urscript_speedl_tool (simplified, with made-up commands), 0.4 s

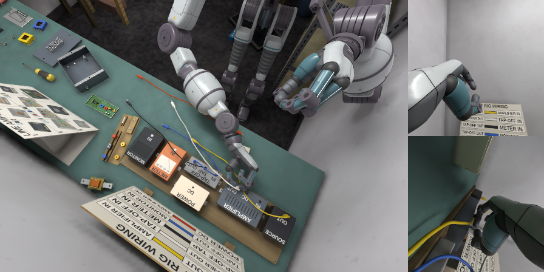R 143 767 55, -35 17 -92, 93 -1 -36, 0, tips 23 44 133, 33 67 136, 9 56 78. L 155 341 179, -71 52 -47, 3 69 72, 5, tips 24 -40 133, 27 -77 135, 8 -54 93. Base. Camera 1650, 2 94 33, 100 -3 0

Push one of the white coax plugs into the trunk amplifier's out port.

right: speedl(in_tool([0.007, -0.007, -0.009, 0.01, -0.02, 0.02]), a=5)
right: rq_move(255)
right: set_thumb([0.000, 0.000, 0.000])
right: set_index([0.000, 0.000, 0.000])
right: set_middle([0.000, 0.000, 0.000])
left: speedl(in_tool([0.000, 0.000, 0.000, 0.00, 0.00, 0.00]), a=5)
left: rq_move(244)
left: set_thumb([0.000, 0.000, 0.000])
left: set_index([0.000, 0.000, 0.000])
left: set_middle([0.000, 0.000, 0.000])
set_base([0.000, 0.000, 0.000])
